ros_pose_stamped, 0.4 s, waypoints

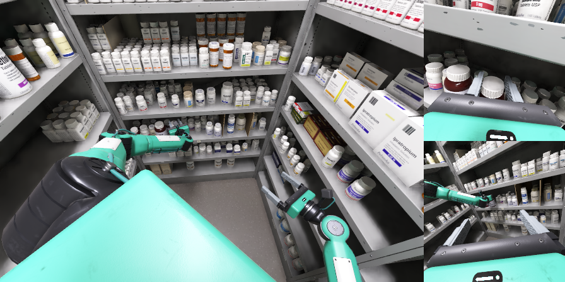R 514 78 243, 23 97 -7, 96 -24 -15, 110. L 589 745 125, 43 90 -8, 90 -43 0, 45. Camera 113 50 810, 53 44 -73, 64 -77 0
right_pose: {position: {x: 0.5135, y: 0.0779, z: 0.2432}, orientation: {x: -0.607, y: -0.409, z: -0.503, w: 0.461}}
right_gripper: {position: 0.1100}
left_pose: {position: {x: 0.5886, y: 0.7447, z: 0.1247}, orientation: {x: -0.620, y: -0.392, z: -0.575, w: 0.362}}
left_gripper: {position: 0.0450}

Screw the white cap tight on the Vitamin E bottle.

right_pose: {position: {x: 0.5143, y: 0.0781, z: 0.2424}, orientation: {x: -0.607, y: -0.409, z: -0.502, w: 0.461}}
left_pose: {position: {x: 0.5879, y: 0.7408, z: 0.1055}, orientation: {x: -0.628, y: -0.393, z: -0.569, w: 0.358}}
